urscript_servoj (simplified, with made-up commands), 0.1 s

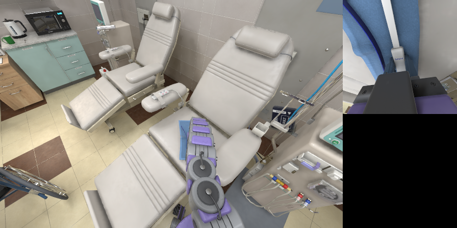R joints -40 31 14 10 2 16 -9, 621 220 649, 1 0 -100, 35 -94 0, 29. Torso joints 77. Base. Head 22 48. Camera 46 173 1624, 62 25 -74, 38 -93 0
servoj([-0.6956, 0.5397, 0.2403, 0.1680, 0.0349, 0.2824, -0.1624])
rq_move(177)
set_torso([0.077])
set_base([0.000, 0.000, 0.0000])
set_head([0.3861, 0.8375])

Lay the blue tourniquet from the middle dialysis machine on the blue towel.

servoj([-0.6967, 0.5396, 0.2404, 0.1682, 0.0330, 0.2825, -0.1597])
rq_move(142)
set_base([0.000, 0.000, 0.0007])
